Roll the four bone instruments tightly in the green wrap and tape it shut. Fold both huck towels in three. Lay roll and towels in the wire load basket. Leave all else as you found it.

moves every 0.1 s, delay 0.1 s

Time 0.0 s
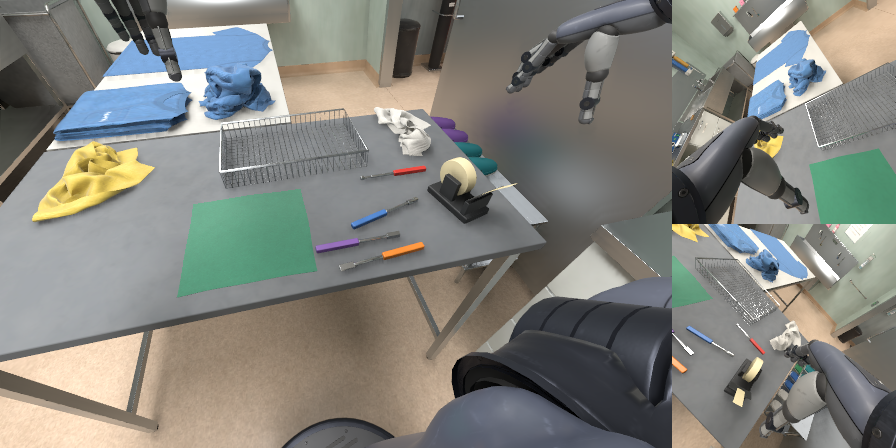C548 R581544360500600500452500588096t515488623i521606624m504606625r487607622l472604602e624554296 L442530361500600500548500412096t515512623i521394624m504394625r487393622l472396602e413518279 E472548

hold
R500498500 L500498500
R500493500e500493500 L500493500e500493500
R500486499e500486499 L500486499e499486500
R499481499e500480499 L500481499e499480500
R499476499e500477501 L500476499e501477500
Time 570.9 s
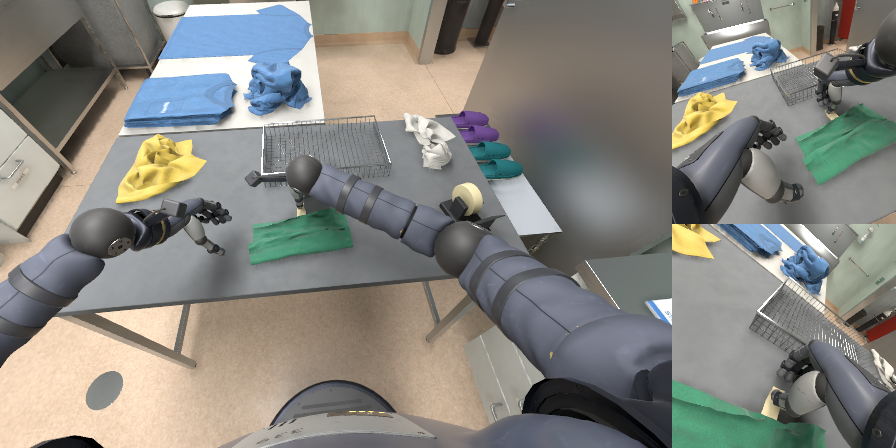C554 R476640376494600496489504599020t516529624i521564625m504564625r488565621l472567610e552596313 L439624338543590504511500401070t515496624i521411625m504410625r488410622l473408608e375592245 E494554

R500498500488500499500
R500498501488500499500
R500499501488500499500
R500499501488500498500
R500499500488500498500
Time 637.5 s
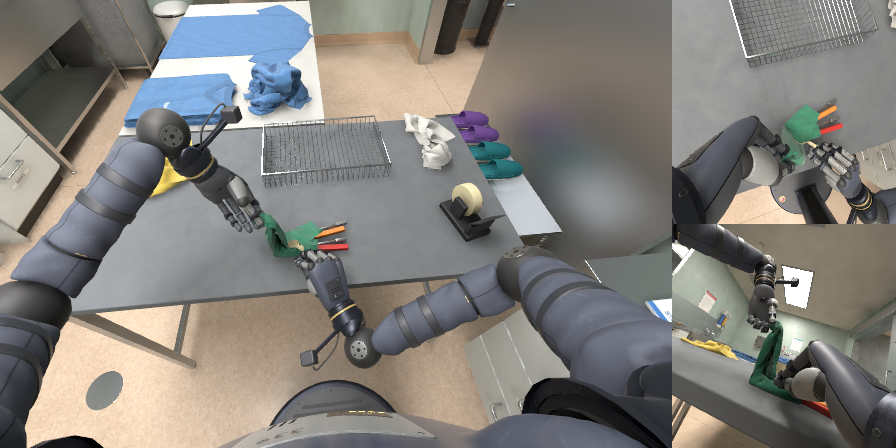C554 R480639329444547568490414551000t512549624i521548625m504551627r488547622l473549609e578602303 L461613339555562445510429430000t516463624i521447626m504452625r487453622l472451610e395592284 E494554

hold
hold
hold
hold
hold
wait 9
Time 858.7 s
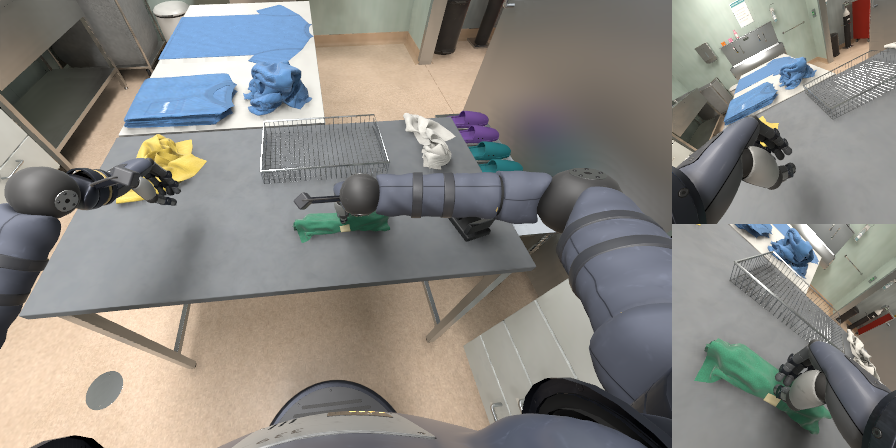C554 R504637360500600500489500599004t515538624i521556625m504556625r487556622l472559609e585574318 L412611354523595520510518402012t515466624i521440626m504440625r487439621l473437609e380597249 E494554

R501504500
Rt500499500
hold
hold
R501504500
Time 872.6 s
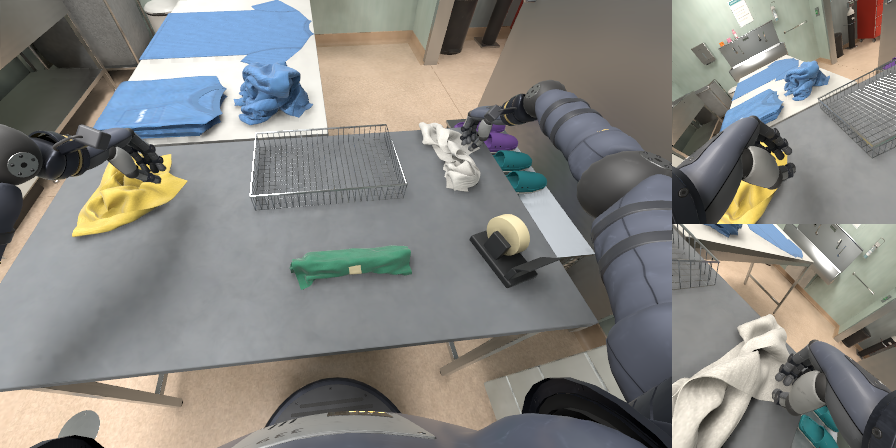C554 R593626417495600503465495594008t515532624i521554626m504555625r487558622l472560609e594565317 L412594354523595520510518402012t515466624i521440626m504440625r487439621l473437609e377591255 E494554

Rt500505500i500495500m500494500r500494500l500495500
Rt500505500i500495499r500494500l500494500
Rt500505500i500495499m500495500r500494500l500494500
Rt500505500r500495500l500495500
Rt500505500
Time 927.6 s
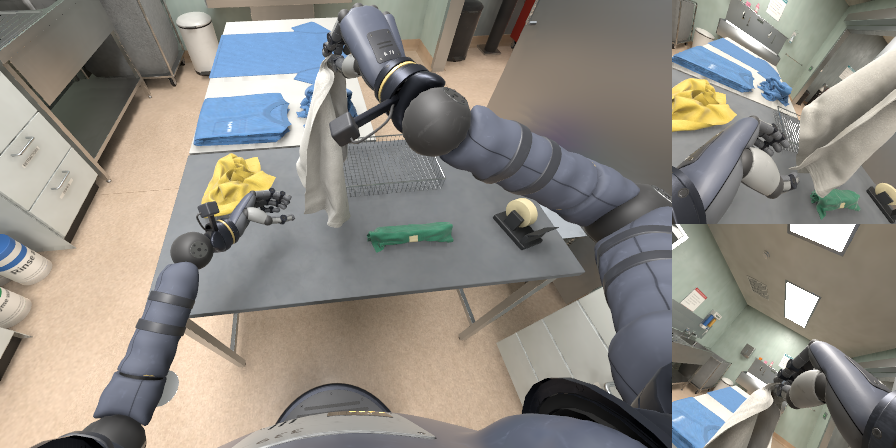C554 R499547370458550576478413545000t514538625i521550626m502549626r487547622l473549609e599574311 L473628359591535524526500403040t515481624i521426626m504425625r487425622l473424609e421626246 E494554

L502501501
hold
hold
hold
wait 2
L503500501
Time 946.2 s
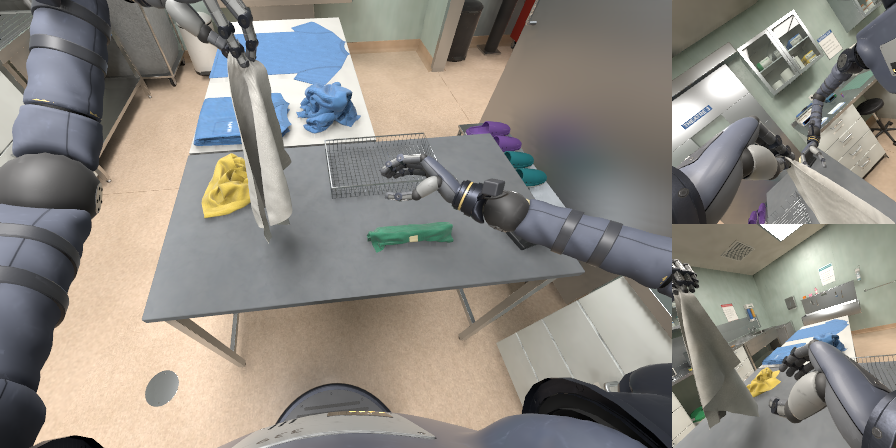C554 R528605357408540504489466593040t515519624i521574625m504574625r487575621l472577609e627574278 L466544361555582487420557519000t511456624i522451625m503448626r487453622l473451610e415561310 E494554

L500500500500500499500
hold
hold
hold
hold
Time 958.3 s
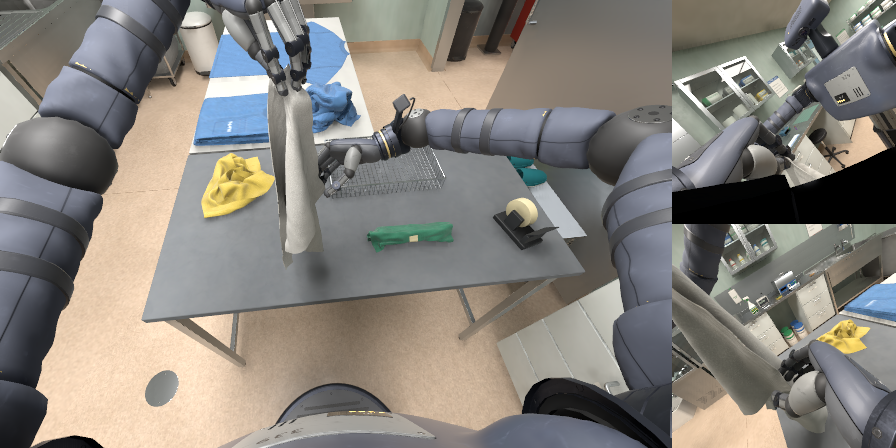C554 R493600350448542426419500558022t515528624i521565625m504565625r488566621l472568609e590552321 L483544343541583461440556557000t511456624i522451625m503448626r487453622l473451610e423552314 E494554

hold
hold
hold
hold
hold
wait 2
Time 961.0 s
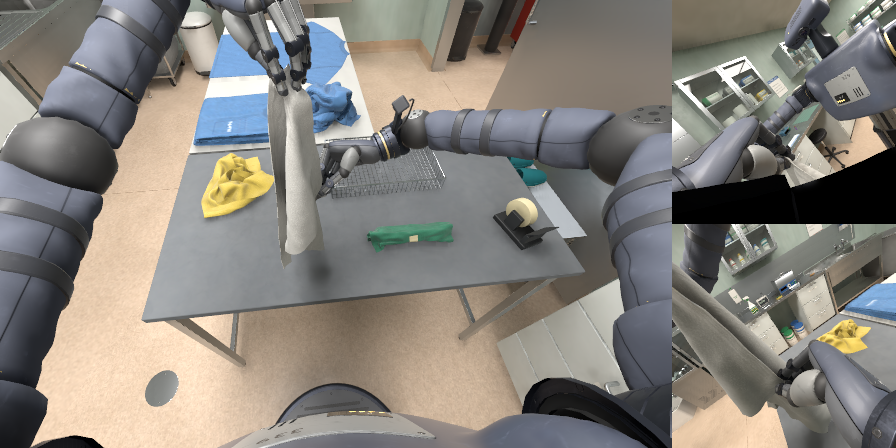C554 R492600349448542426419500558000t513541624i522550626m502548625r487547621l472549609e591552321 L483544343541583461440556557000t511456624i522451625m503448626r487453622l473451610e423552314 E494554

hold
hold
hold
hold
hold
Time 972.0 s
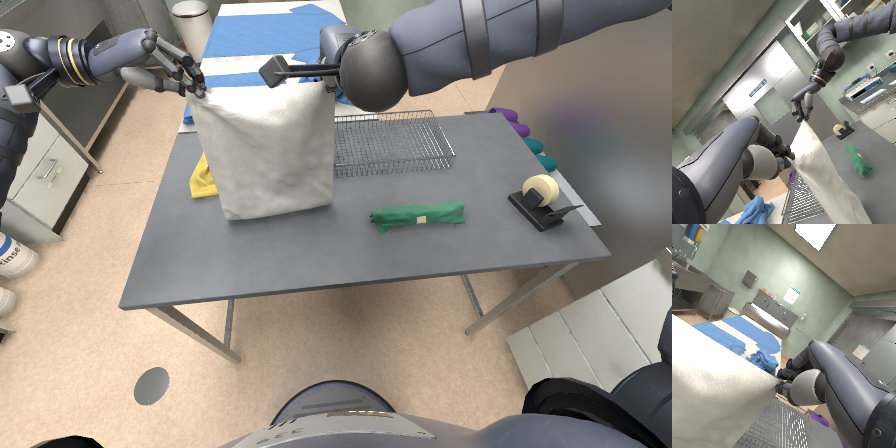C554 R497562371486585551490448585000t513542624i522551626m502548625r487547621l472549609e578499309 L442562365569571516431571483000t512455624i522451625m503448626r487453622l473451610e383573284 E494554

R502516483497500500500 L502517482500502500500
R501516483497500500500 L502516482500502500500
R502516483497500500500 L502516483500502500500
R502516483497500499500 L502516484500502500500
R502516483497500499500e496502502 L502516483499502500500
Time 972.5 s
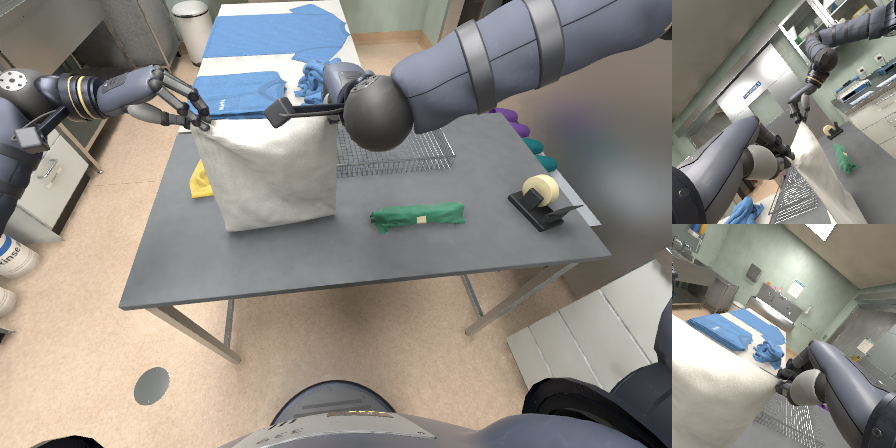C554 R498571362486588546490452587000t513542624i522551626m502548625r487547621l472549609e578502311 L443571356569571514431571486000t512455624i522451625m503448626r487453622l473451610e380579276 E494554

R501517483497500500500e496502503 L502516483499502500500
R502517483497500500500e496504504 L502517483500502499500
R502517483497500499500e497504504 L502517483500502500500
R502516484496500499500e497505504 L502516483500502500500
R502516484495500500500e497505504 L502516483500502500500
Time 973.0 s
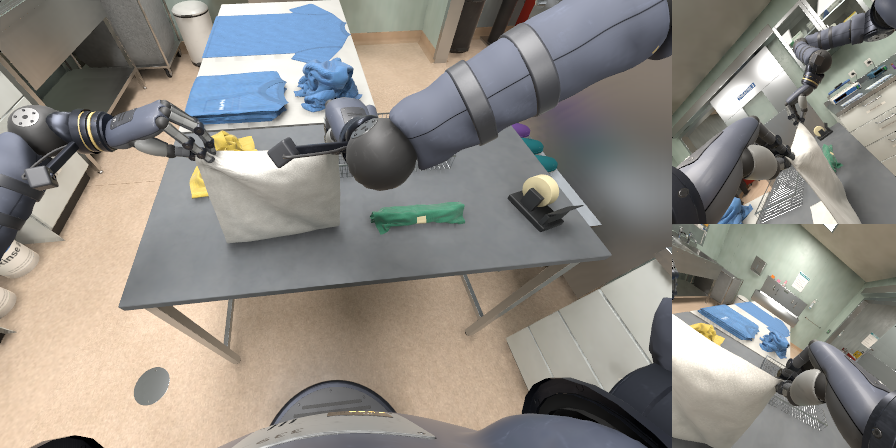C554 R499579353486590542489457590000t513542624i522551626m502548625r487547621l472549609e576503313 L444579347570571512430571488000t512455624i522451625m503448626r487453622l473451610e377582269 E494554

R502516484495500500500e497505504 L502516483500502500500
R502517483495500499500e496506504 L502517483500502500500
R502517483495500499500e496506505 L502517483500502500500e495502485
R502517483495500499500e495506505 L502517483500502500500e495501485
R502516484496500499500e495506505 L502517483500502500500
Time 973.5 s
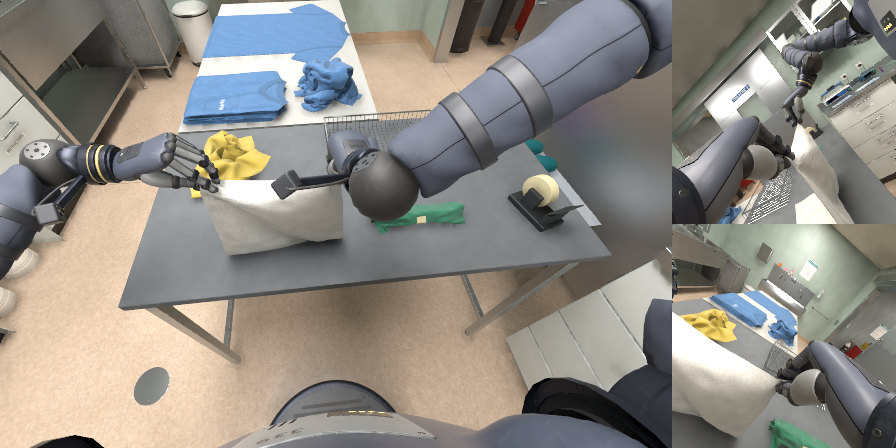C554 R500590343487594532489466593000t513543624i522551626m502548625r487547621l472549609e574507316 L445589337570571509430571490000t511455624i522451625m503448626r487453622l473451610e374584259 E494554

R502516484496500500500e496507505 L502517484
R502516484495500500500 L502516484500502500500
R502516484495500499500 L502516483
R502517484495500499500 L502517483499502500500
R501516485495500500500 L502516484500502500500
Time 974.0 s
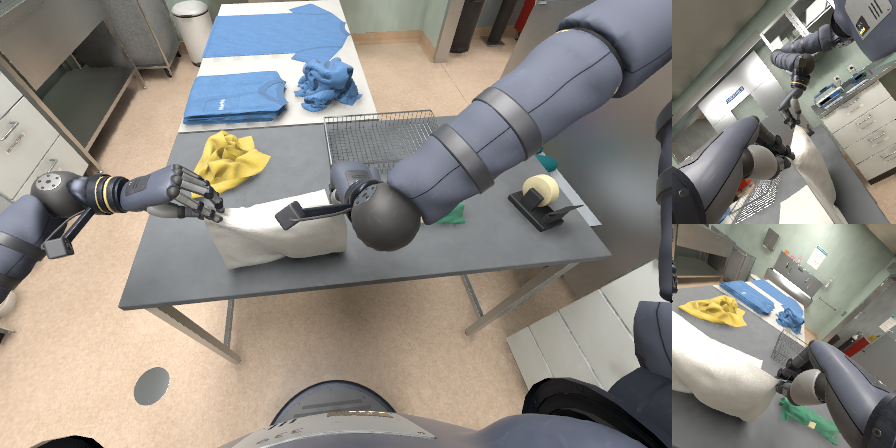C554 R501597335488596525489473596000t513543624i522551626m502548625r487547621l472549609e572510318 L446598329570571507430571492000t511455624i522451625m503448626r487453622l473451610e373586253 E494554

R501513487496500500500 L502513486500502500500
R501510490497500499500 L501510490
R501507493e495501502 L501507493
R501504496499500500500 L501504496
hold
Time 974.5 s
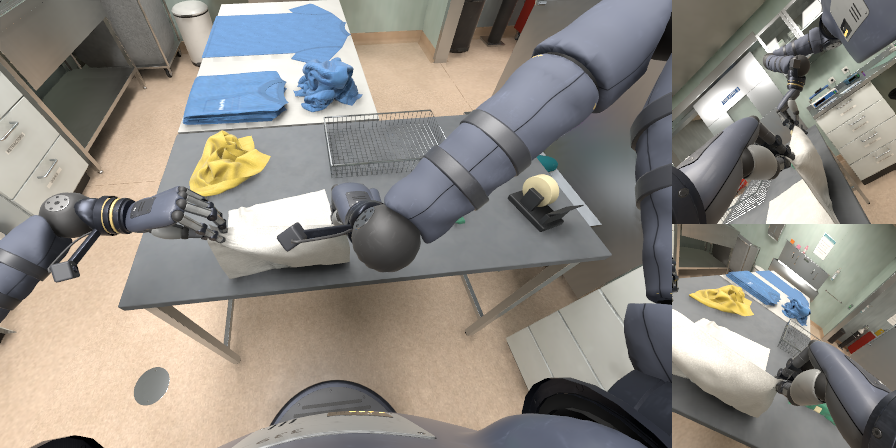C554 R502603329489597520489479597000t513543624i522551626m502548625r487547621l472549609e570514320 L447603323571571506430571493000t511455624i522451625m503448626r487453622l473451610e372587247 E494554

hold
hold
hold
R500503499498499499500 L500505496500501500500
R501507498495499499500 L500510492
R501509497494499499500 L500512491
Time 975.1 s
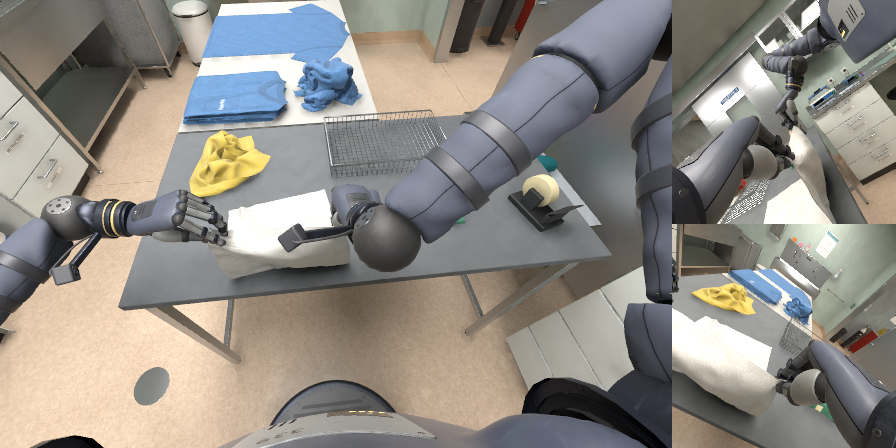C554 R502605329489598516487483598000t513543624i522551626m502548625r487547621l472549609e571515320 L447606321571571505430571494000t511455624i522451625m503448626r487453622l473451610e373587246 E494554

R501509496494498499500 L501511491e498498492
R501509496495498499500 L501511490e498498493
R501509496495498500500 L501512490e499500492
R501509496494498500500 L501512490501500499500e500501492
R501508496494498499500 L502511490
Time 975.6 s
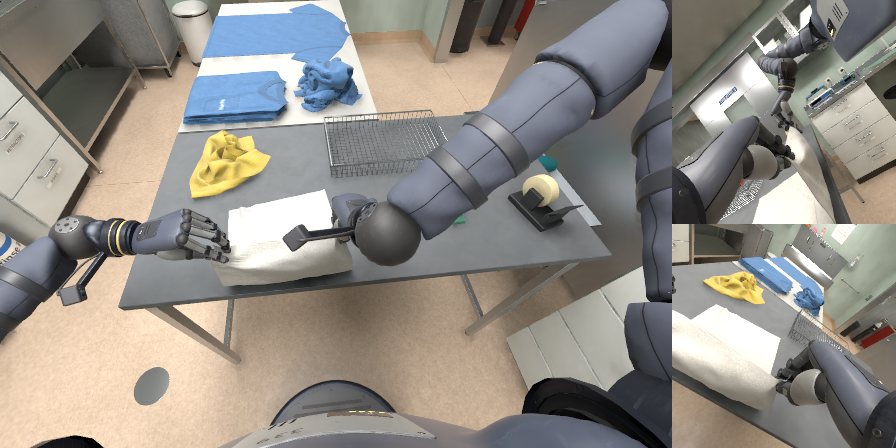C554 R502610326490599505484493598000t513543624i522551626m502548625r487547621l472549609e573517321 L447612316571570506430571494000t511455624i522451625m503448626r487453622l473451610e372587242 E494554

R501509496495498499500 L502511491
R500509498495498499500 L501511492
R500509503493499499500 L500510497500500499500
R499508508491500498500e506505500 L499509503500499499500
R498508510491500498500e506507501 L499509505499498499500
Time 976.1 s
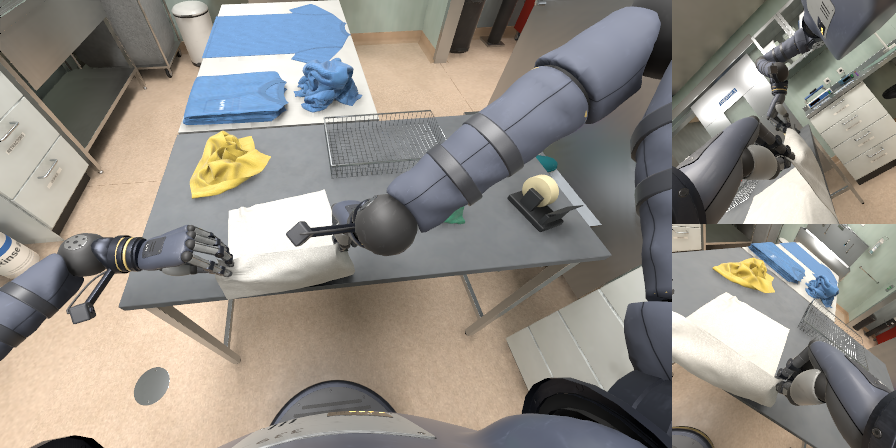C554 R502615326493599492482506598000t513544624i522552626m502548625r487547621l472549609e575519321 L448618314572569506431572494000t511455624i522451625m503448626r487453622l473451610e373589240 E494554

R498508511491499498500e504508501 L498509506500498499500
R498509511491499498500e504509502 L498508506500498499500
R498509510491500499500e504512503 L498508506
R498508510491500499500e503512503 L499508506500498500500
R498508511491500498500e500510503 L499509506500498499500
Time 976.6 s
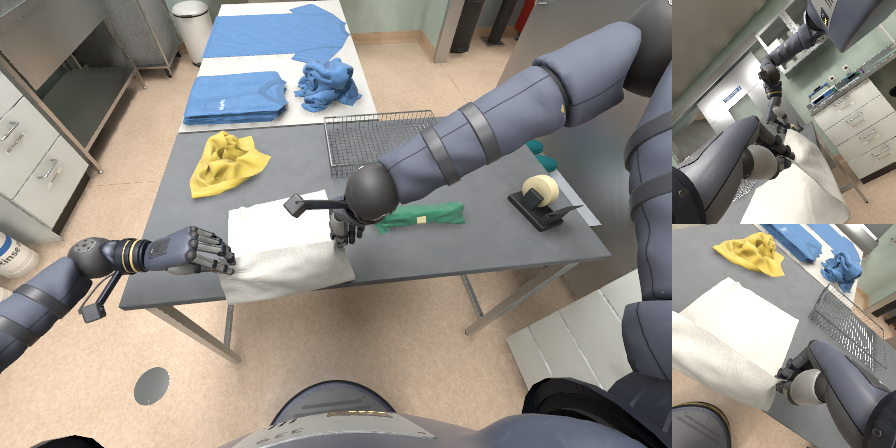C554 R501620331496597475481523595000t513544624i522552626m502548625r487547621l472549609e577525323 L447623317573568509432573492000t511455624i522451625m503448626r487453622l473451610e375592241 E494554

R498509511491500498500 L499509505500498499500
R497509510491499498500 L498508506501498499500
R497508510492499498500 L498508506
R497508510493500499500 L498508507500499499500
R498509510493500499500 L498508508
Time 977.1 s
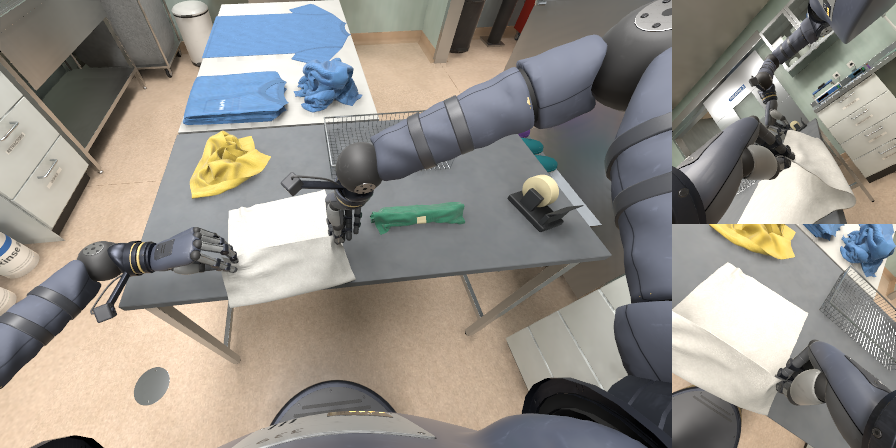C554 R500624336500592460481539590000t513544624i522552626m502548625r488547621l472549609e575529324 L446627320574566511434575490000t512455624i522451625m503448626r487453622l473451610e378596242 E494554

R498509511493499499500 L498507508500499499500
R498510511493499498500 L498507508
R498510510493500498500e489510504 L498507507500499499500
R497509510493500499500 L498508507
R497508510493500499500 L498508508500499499500
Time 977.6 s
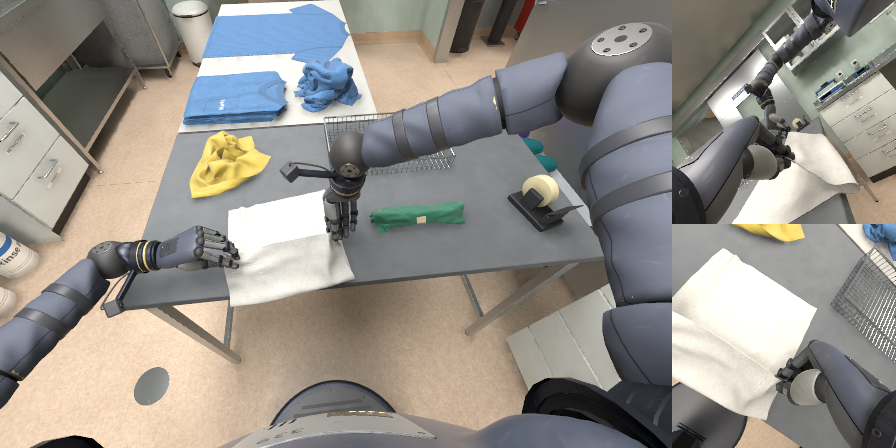C554 R499629341502585448482552584000t513544624i522552626m502548625r488547621l472549609e570535326 L445631325575565512436576489000t512455624i522451625m503448626r487453622l473451610e380599245 E494554

R498509511493500498500 L498507508501499499500
R498509510494499498500 L498507507
R498509508495499499500 L498507507500498500500
R498508506495500500500 L498506505
R498507506496500499500 L498505504500499500500
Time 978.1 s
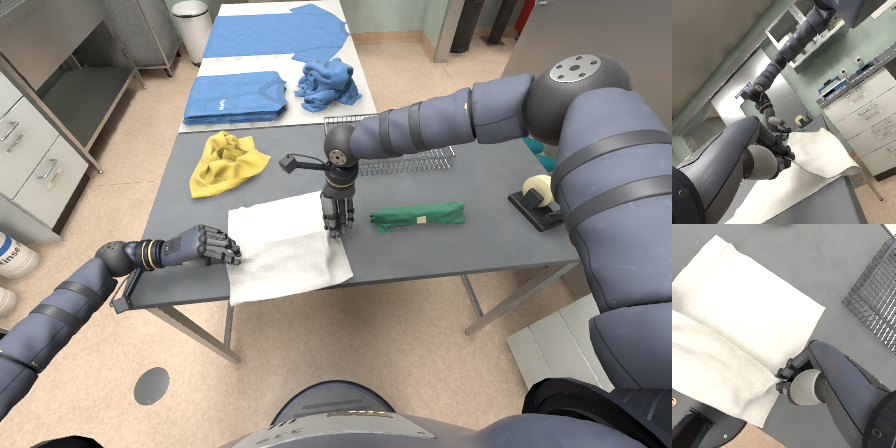C554 R498633346505579439483561578000t513545624i522552626m502548625r488547621l472549609e567542328 L444635328575564514437576488000t512455624i522451625m503448626r487453622l473451610e383601247 E494554

R498507506497500499500 L499505505500499500500
R498507506496500499500 L499505505
R499507506496500499500 L499505505500499500500
R499507506496500499500 L499506505
R499507505496500499500 L499506504500499500500
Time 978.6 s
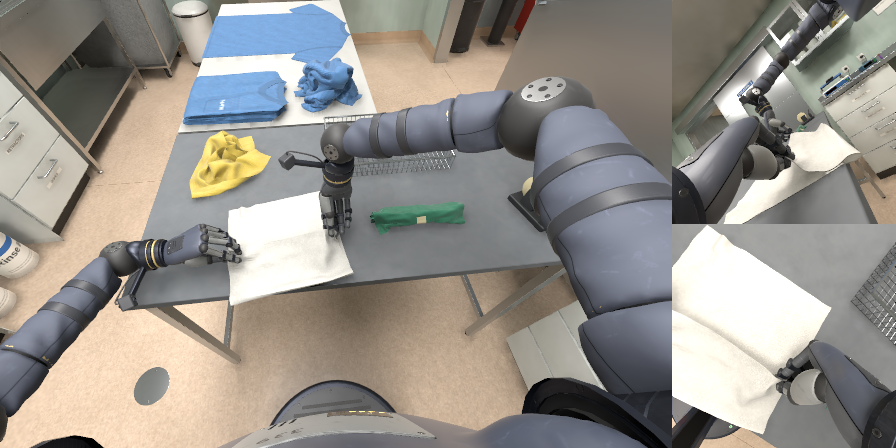C554 R497637349506574433484567572000t513545624i522552626m502548625r488547621l472549609e561549328 L443638331575564515437577487000t512455624i522451625m503448626r487453622l473451610e385603250 E494554

R498507505496500499500 L499505504
R498506505497500499500 L499505504500499500500
R499504504 L499503503
R500501501499500500500
hold
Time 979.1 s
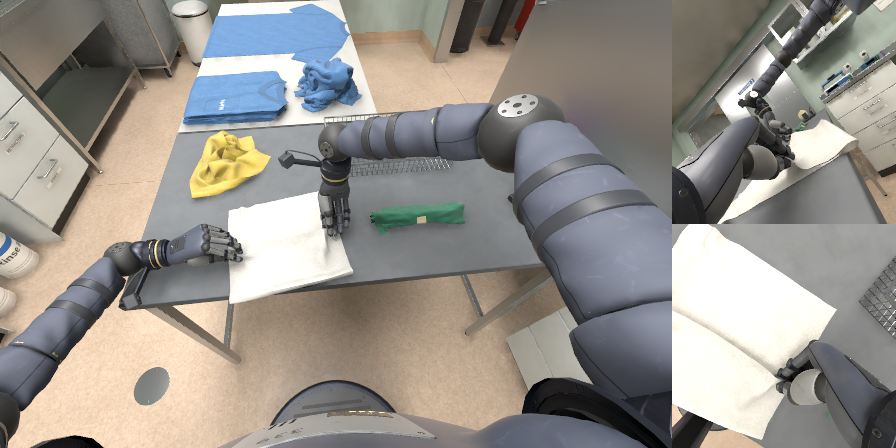C554 R496640351507570429485571569000t513545624i522552626m502548625r488547621l472549609e558553328 L443640333575564516437577486000t512455624i522451625m503448626r487453622l473451610e387604251 E494554

hold
hold
hold
hold
hold
L500500500
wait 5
Rt505528485 L500499500t507470485r500499500e497497500
R500499500501500500500t504519491i498486494m502496497r500504501l500504500 L499499500500499500500t506479490i497511495m501506496r500496500l499496500
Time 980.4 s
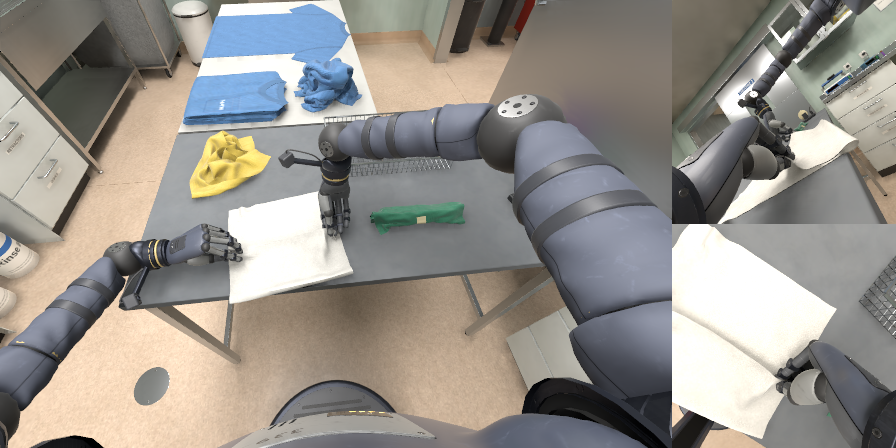C554 R496640351507570429485571569000t513545624i522552626m502548625r488547621l472549609e558553328 L443640333575564516437577486000t512455624i522451625m503448626r487453622l473451610e386604252 E494554

R500498501t502502498i499501499m502506499r500511501l499510501 L498498500t504498498i499498499m501497499r500493499l499491500
R500498502t501489501i499507499m501511500r499516502l500513500 L497498500t504511500i499489500m501491499r500489500l500486500
R499498503t501486501i499510499m501512500r500511500l500509500 L495498500t504514501i500486501m501491500r500492500
R499499505t501485502i498508499m501510500l501506499 L493498501t505514501i500488500m501493500r500491501
R499499508t501494501i499504500m501505500l501504500 L490498501t501507501i500495500m500498500r500495500
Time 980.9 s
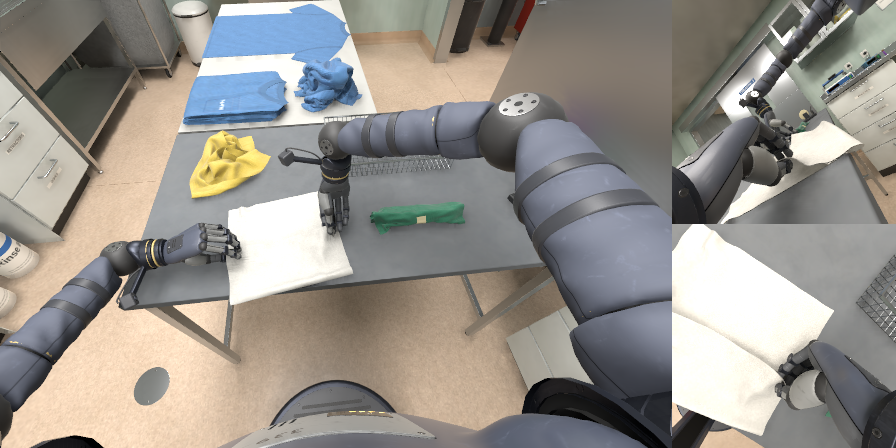C554 R496639352507571430485570569010t515535624i522560625m504560625r487561623l472561609e557553328 L441639333575564517437576486011t515465624i521439626m504439625r487443621l472438610e385603251 E494554

R499498511t500499500i499500500m500501500e492500500 L487498500t500501500i500501500
R498496515502500501500m500499500l500501500e492497500 L485497500500500502500i500502500
R497495516503500501500 L484496500500500503500
R498497510t500501500 L489496500
R500499503501500500500 L497498500500500501500t500499500
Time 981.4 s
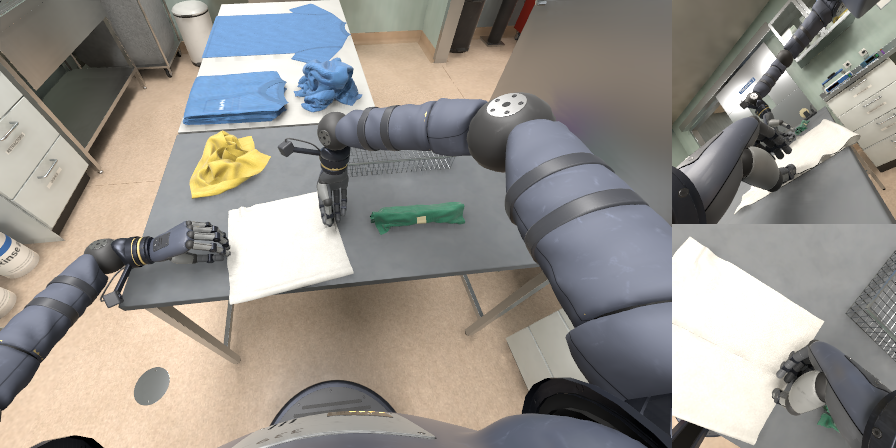C554 R495637359506572431484569571015t515532624i521562625m504562625r487562622l472564609e554553328 L433638333573566517435575486015t515468624i521439625m504438625r487438621l473437610e383600251 E494554

hold
hold
R500499501502500500500t500495500i500504500m500504500r500505499l500505500 L498498501499497502500t500505500i500495500m500495500r500495500l500495500
R499497503504500501500t500487500i500513500m500513500r500512499l500511500 L495495503498493504500t500514500i500487500m500487500r500490500l501490500
R499495506506500501500t500487500i500513500m500513500r500513500l500512500 L493492504497490507500i500487500m500487500r500490500l501490500
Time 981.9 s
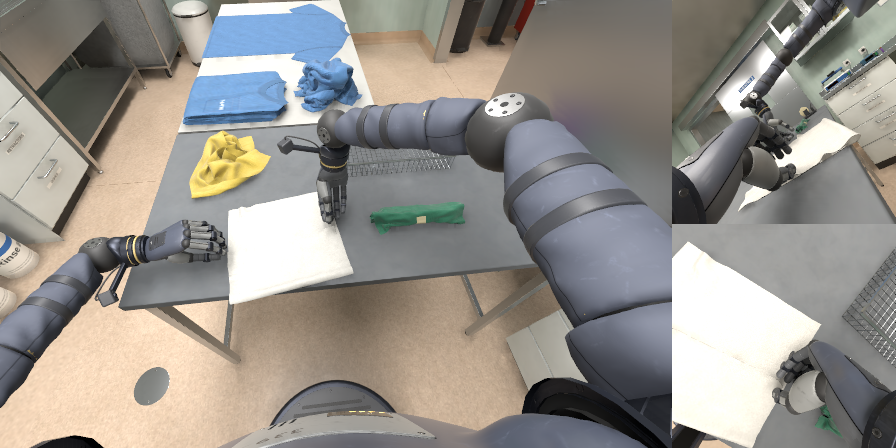C554 R495637360506574433484567573019t515530624i521564625m504564625r487564622l472566609e554552328 L432637334571568519434573483019t515470624i521436625m504436625r487436621l473434610e381599249 E494554

R499494507507500501500l500509500 L492490505496488509500r500490500l500490499
R498494507507500502500r500504500 L492489506496486509500
R499494507507500502500 L493489506496486509500e483478486
R499494507507500502500 L495491507496486508500e485478490
R499494507508500502500e507495500 L497493508495485507500e492488495
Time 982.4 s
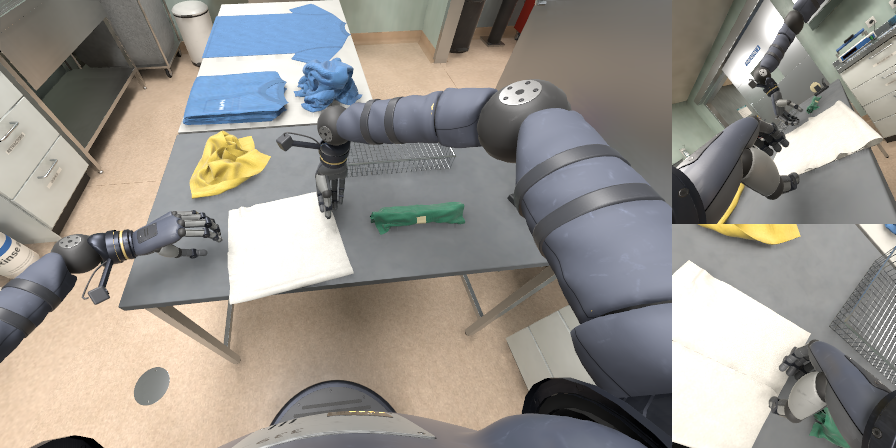C554 R494634364504582443482557580041t515519624i521575625m504575625r487575621l472577609e557548329 L428632337553580528430560461042t515481624i521425625m504425625r487424622l473422609e373588242 E494554

R499495508508500502500e508498500 L500496509494485505500e491483498
R499496507507500502500e507499500 L503497511493485504500e493487501
R498497506507500502500e505497500 L504498512493485504500e491480507
R499497506507500501500 L505498511493485503500
R499498506507500501500 L503498511493486504500
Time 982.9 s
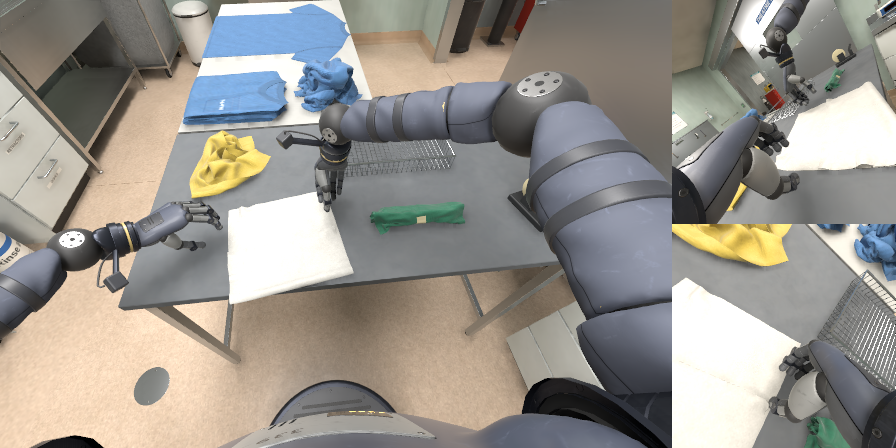C554 R493632368501589455480544588042t515519624i521575625m504575625r487576621l472577609e560546328 L428630343537588530439547436042t515482624i521425625m504425625r487424622l473422609e368579244 E494554

R498498505507499501500 L505499510494487503500
R499499504506499501500 L504498509494488503500
R499500504506500501500 L504498507494489502500
R499500503505500501500 L503498508495489502500
R499499504506499501500 L504499509495488502500
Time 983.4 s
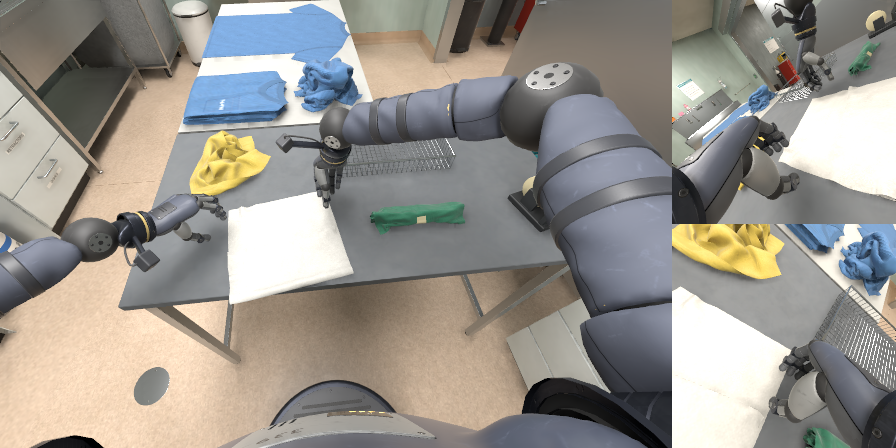C554 R492632371500594466479533592042t515519624i521575625m504575625r487576621l472577609e561544328 L429630348526593526454536419042t515482624i521425625m504425625r487424622l473422609e367572251 E494554

R499499504507499501500 L504499511493486503500
R499499505507499502500 L503499512493485504500
R499500505507499502500 L504499513493485504500
R499500506507500502500 L504500513493484504500
R498500505507500501500 L505500512493484504500
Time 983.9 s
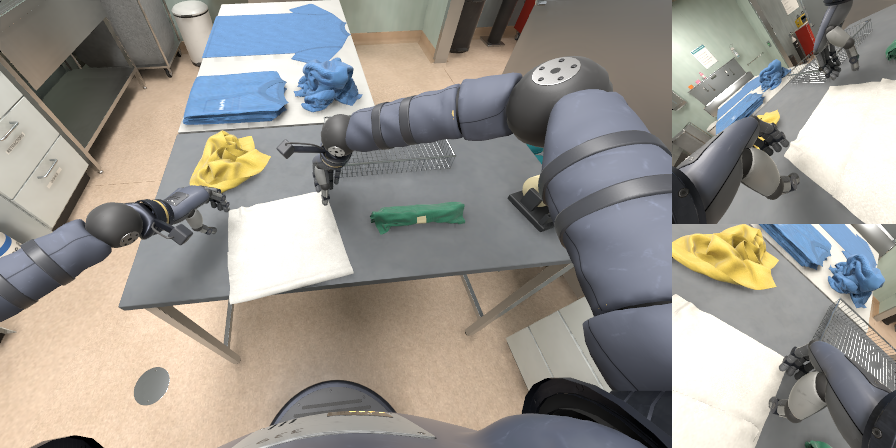C554 R491632374497598478476520595042t515519624i521575625m504575625r487576621l472577609e563542328 L431630354514597520475523406042t515482624i521425625m504425625r487424622l473422609e372582257 E494554

R499501505508499501500 L506502511493484502500
R498501504508499502500 L507505511494484501500
R499503504507499502500e504506500 L508507510494484500500
R499505504507500502500e505510500 L508508510495484500500
R498506504507500502500e504511500 L507508510495485500500
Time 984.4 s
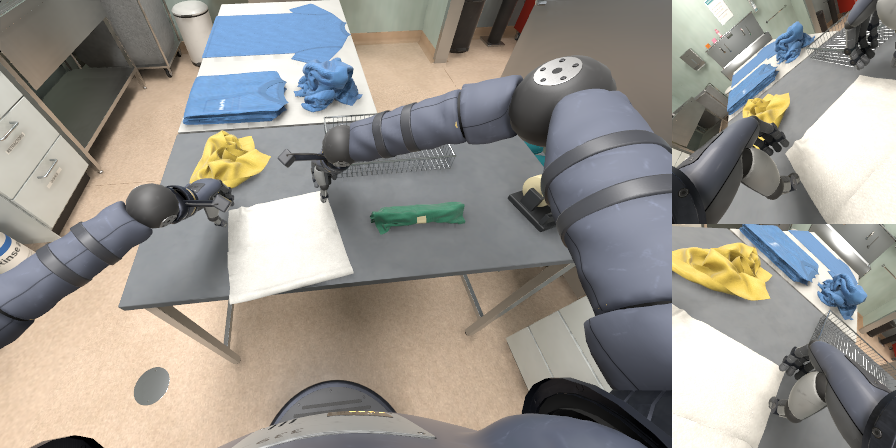C554 R491633378495600492475507597042t515519624i521575625m504575625r487576621l472577609e564544328 L434632360508599511504511401042t515482624i521425625m504425625r487424622l473422609e382590268 E494554

R498505504506500501500 L507507509495487500500
R499505502505500501500 L506506507496490500500
R499504502504500501500 L504505505497492501500
L502503502499495501500
R500500500501500500500
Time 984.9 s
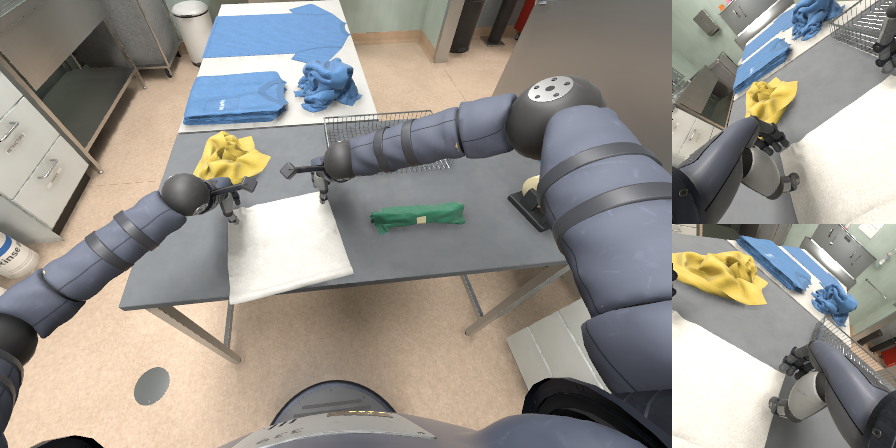C554 R490636379493600501475497597042t515519624i521575625m504575625r487576621l472577609e565548328 L437636363506600505525503403042t515482624i521425625m504425625r487424622l473422609e389594274 E494554

L500500500500500500500
R500500500 L500499500
hold
R500504500 L501503500
R500508500 L500507500
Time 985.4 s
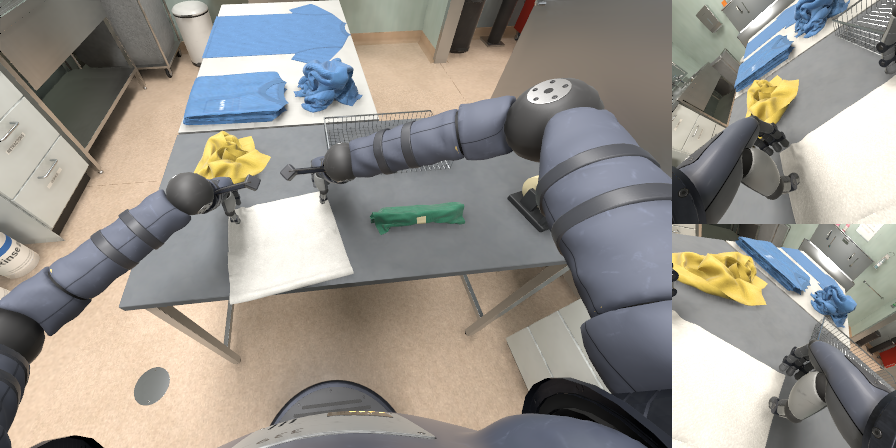C554 R490636380493600502475496597042t515519624i521575625m504575625r487576621l472577609e564549328 L437636363506600505525503403042t515482624i521425625m504425625r487424622l473422609e389595274 E494554

R499510499 L500510499500500499500
R499511499 L500510499
R500511498 L500510499
R500510499 L501510500
R500507499 L501508500
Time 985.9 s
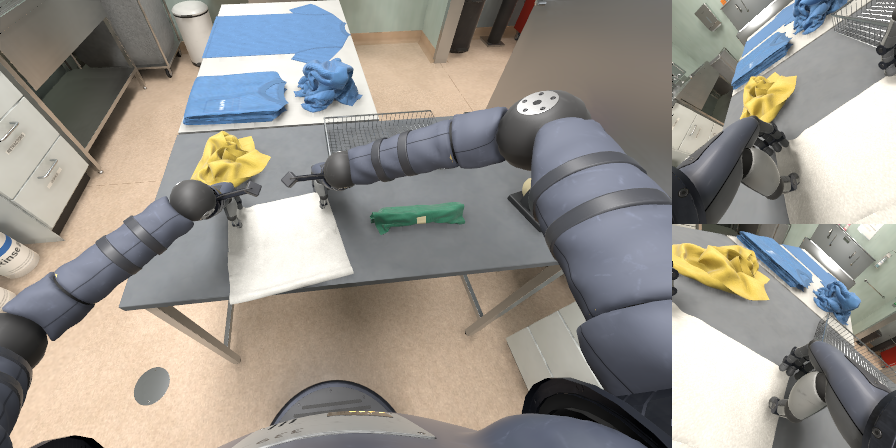C554 R489641379493600502475496597042t515519624i521575625m504575625r487576621l472577609e564553328 L437641363506600505525503403042t515482624i521425625m504425625r487424622l473422609e390597273 E494554

hold
hold
hold
R501500500
R501502500500500501500 L499500500500500501500
R500503499 L499501500
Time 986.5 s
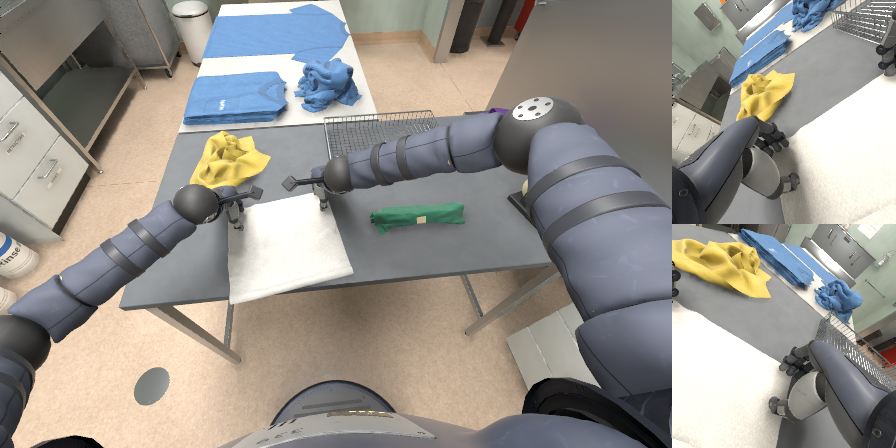C554 R489643379492600502475496597042t515519624i521575625m504575625r487576621l472577609e564554328 L437643363506600505525503403042t515482624i521425625m504425625r487424622l473422609e390597273 E494554

R500503499 L500502500
R500504500 L500502499
L500502499
R500504499 L500502500
L500503501
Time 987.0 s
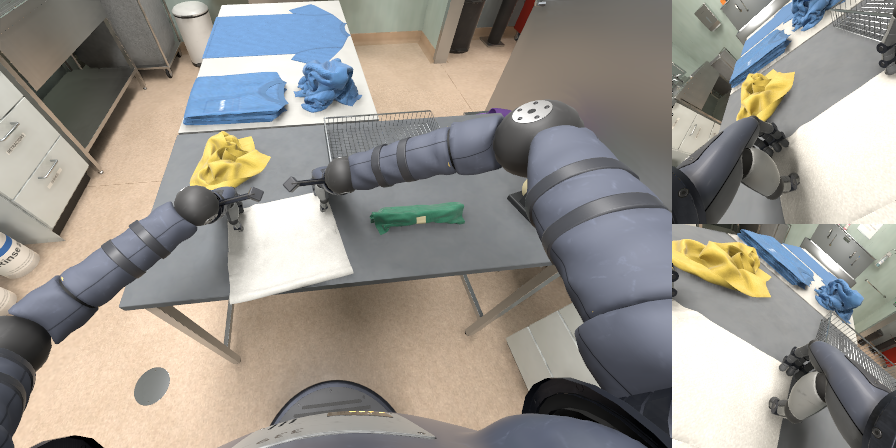C554 R489644379492600502475496597042t515519624i521575625m504575625r487576621l472577609e564555328 L437644363506600505525504403042t515482624i521425625m504425625r487424622l473422609e390597273 E494554

Rt501499500
R500505500 L500503501
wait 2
Rt501500501i500499500m500499500r500499500l500498500 Lt500498500i500501500m500501500r500502500l500503500
Rt501504500i500495500m500495500r500495500l500495500 Lt500495500i500505500m500504500r500505500l500506500
Ll500506500
Rt501505500i500495500m500495500r500495500l500495500 Li500505500m500505500r500505500l500506500
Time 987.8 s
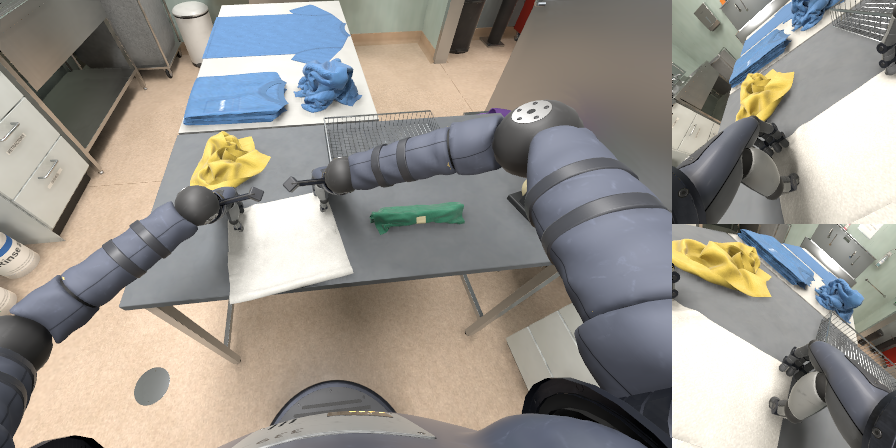C554 R489644379492600502475496597038t515520624i521572625m504573625r487573621l472574609e563555328 L437644364506600505525503403038t515480624i521428625m504427625r487427622l472426609e390597273 E494554

Ri500495500m500495500r500495500l500495500 Lt500496500i500505500m500504500r500505500l500505500
Ri500495500m500495500r500495500l500495500 L500504501i500505500m500504500r500505500l500505500
Rt500504500i500495500m500495500r500495500l500495500 Lt500496500i500505500m500504500r500505500l500505500
Rt500504500i500495500m500495500r500495500l500495500 Lt500496500i500505500m500504500r500505500l500504500
Rt500504500i500495500m500495500r500495500l501495500 Lt500496500i500505500m500504500r500505500l500505500
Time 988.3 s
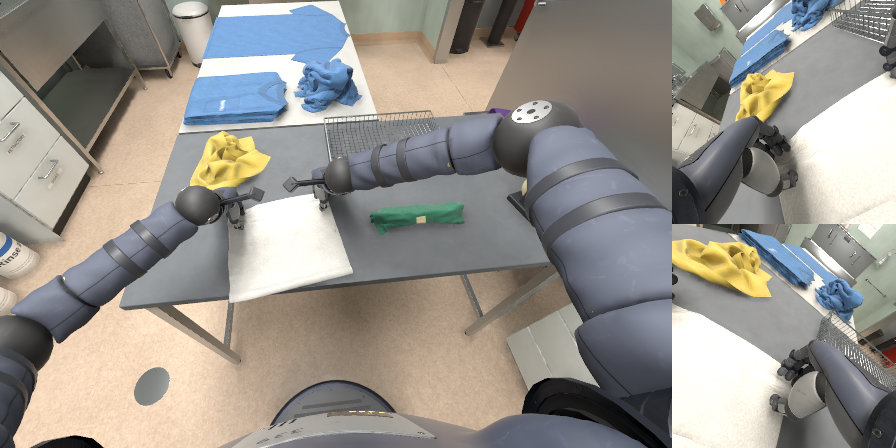C554 R489644379492600502475496597027t515523624i521565625m504565625r487565621l472567609e563555328 L437644364506600505525503403027t515476624i521435625m504433625r487434622l472434609e390597274 E494554

Rt500504500i500495500m500495500r500495500l501494500 Lt500496500i500505500m500504500r500505500l500504500
Rt500505500i500495500m500495500r500495500l500495500 Lt500496500i500505500m500504500r500505500l500504500
Rt500505500i500495500m500495500r500495500l500495500 Lt500495500i500505500m500504500r500505500l500504500
Rt500505500i500495500m500495500r500495500l500495500 Lt500495500i500506500m500504500r500505500l500504500
Rt500505500i500495500m500495500r500495500l500495500 Lt500495500i500506500m500504500r500505500l500504500
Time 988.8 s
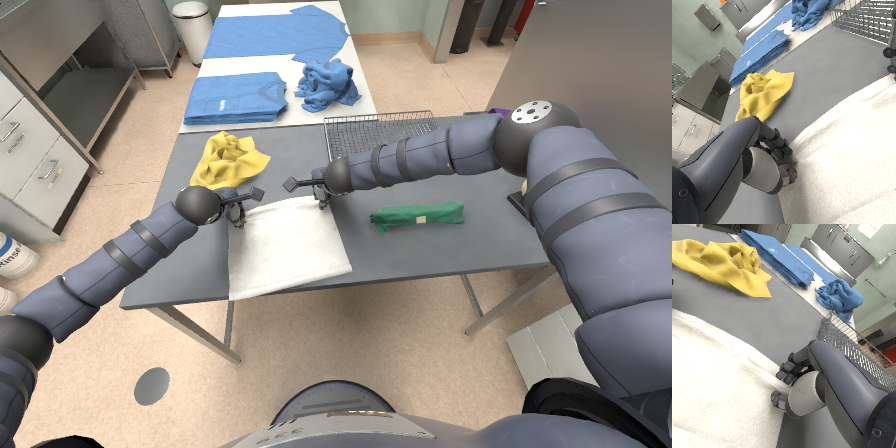C554 R489644379492600502475496597014t515529624i521557625m504557625r487557622l472559609e563555328 L437644364506600505525503403016t515471624i521442626m504439625r487442622l472441609e391597274 E494554

Rt500505500i500495500m500495500r500495500l500495500 Lt500495500i500506500m500504500r500505500l500504500
Rt500506500i500494500m500495500r500495500l500494500 Lt500495500i500506499m500504500r500505500l500504500
Rt500502500i500493499m500495500r500495500l500494500 Lt500495500i500507498m500504500r500505500l500505500
Ri500492498m500494499r500495500 Lt500495500m500504500r500505500l501505500
Rt500508498i500495498m500498499 Lt500494500m500504500r500504500l501505500
